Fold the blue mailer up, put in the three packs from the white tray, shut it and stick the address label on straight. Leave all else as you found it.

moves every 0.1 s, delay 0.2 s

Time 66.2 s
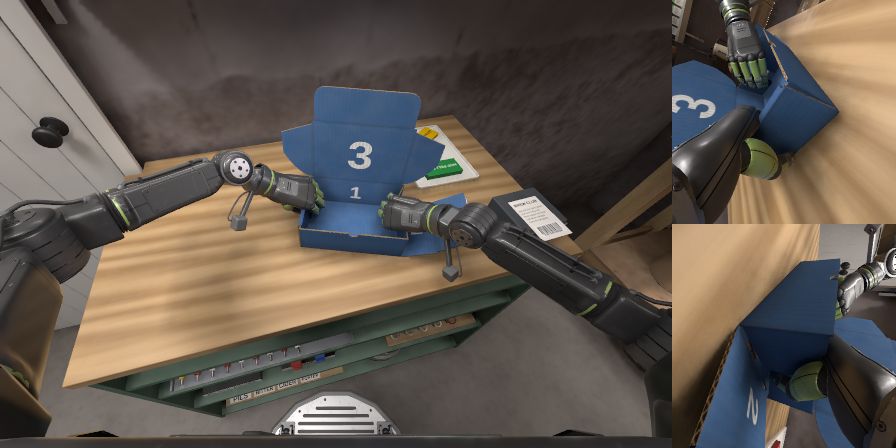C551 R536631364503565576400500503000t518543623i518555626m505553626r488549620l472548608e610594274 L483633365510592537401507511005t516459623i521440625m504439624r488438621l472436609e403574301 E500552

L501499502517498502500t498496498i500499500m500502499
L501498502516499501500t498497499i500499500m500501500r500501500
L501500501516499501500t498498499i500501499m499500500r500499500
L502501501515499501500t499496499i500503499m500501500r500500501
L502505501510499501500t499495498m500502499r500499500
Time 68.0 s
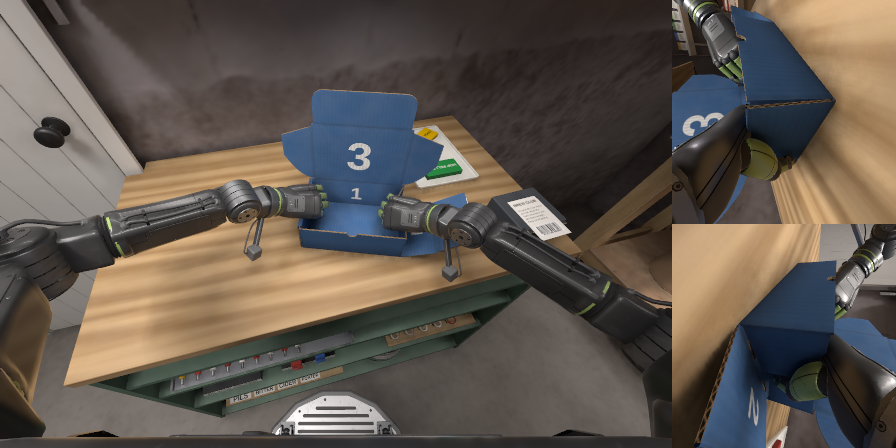C551 R536632364503565576400501504000t519543623i519555626m505552626r488549620l473549609e610594275 L485633369506571570400500508008t513463624i521442623m504439624r487440621l472435609e399578297 E500552

R490500497 L487500496503500499500i499513495
R482500496 L479500494503499499500t505470485r501503499l500501500
R477501496501498500500 L473500492t505472486
R475501497 L470501492502499499500t504473487i499513495
R476501497 L469501493t504474488i499512496
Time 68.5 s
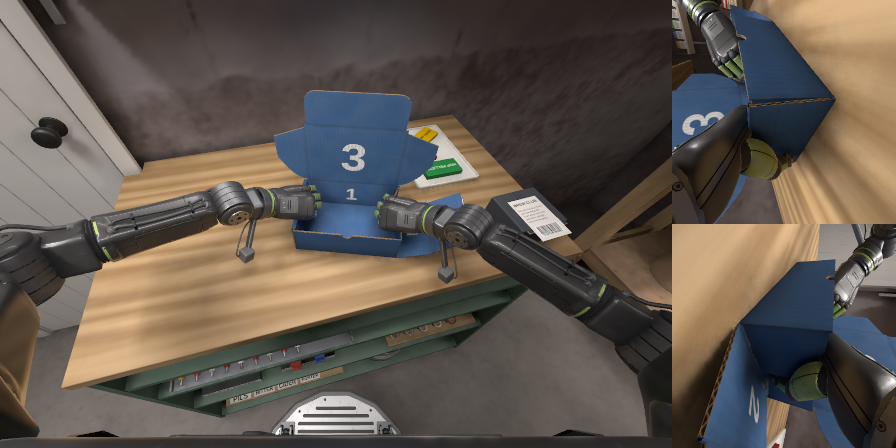C551 R532631363503565576400500503000t520543623i522555626m505552626r488549620l473549609e607596274 L480632367504571571400500506004t514460624i521442624m504441624r487440621l472436609e395577293 E500552

R476502497 L470501492502499500500t504475488
R477502498501499500500 L470501492502499500500t504475489i500511496m500504498
R477502498 L469501492501499499500t503476489e483486485
R478502498500499500500t498525487l502499500 L469501492501499499500t503477490r500502499e484485486
R483502499 L475501493t503478491i499510496e487489487
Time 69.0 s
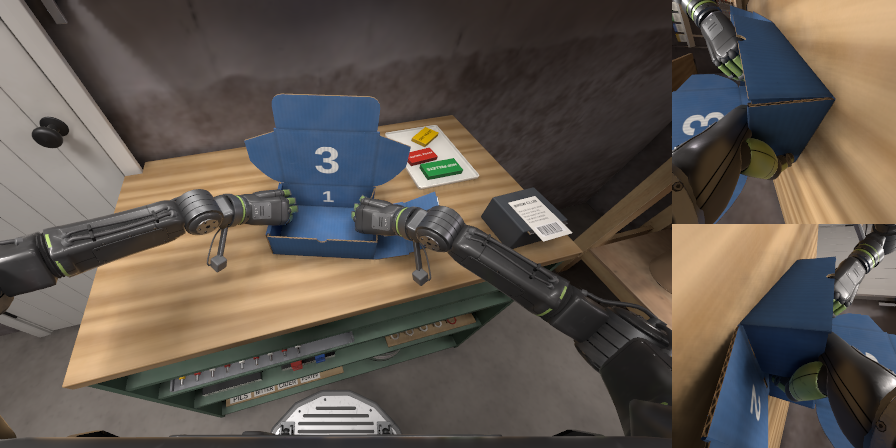C551 R519631361501564577400500501000t520543623i522555626m505553626r488550621l473550609e599601278 L465632364501570571400499502004t514461624i520442624m504441624r488440621l473437609e386574285 E500552

R489502499 L482502495502500500500e492494491
R496502500 L489506496e496497495
L495509497e499499499
L497510497t503479491i500510496m501504499
hold
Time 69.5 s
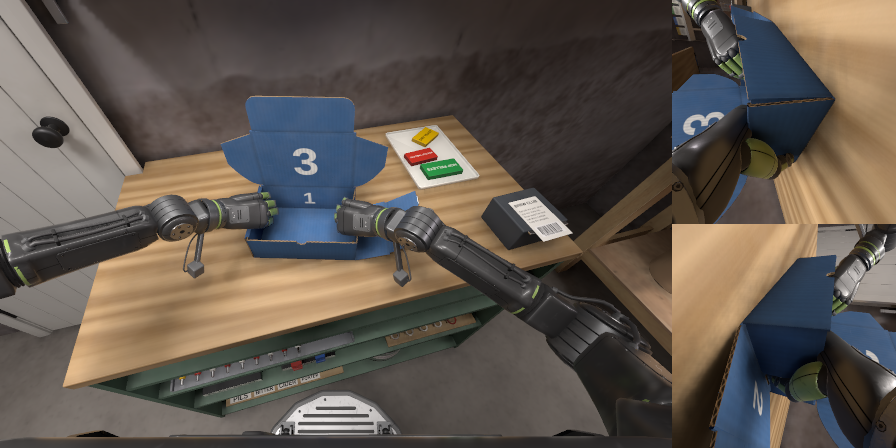C551 R510631361501565576400501500000t520542623i522554626m505553626r488551621l473551610e593605281 L455632362499570571400500499004t513461624i520442624m504440624r488440621l473437609e381569280 E500552

Lt503480491
Lr500502500
Rt498525488i497479490r501494497 Li500509496m500503498
R504500500t499512495i498490496m500498499r500497499l501499499 Lt502483494i500507498m500502499
R506499500502501501500t500499500i500501500m500501500r500501500l500501500 L497508498503503500500t502485495i500506498
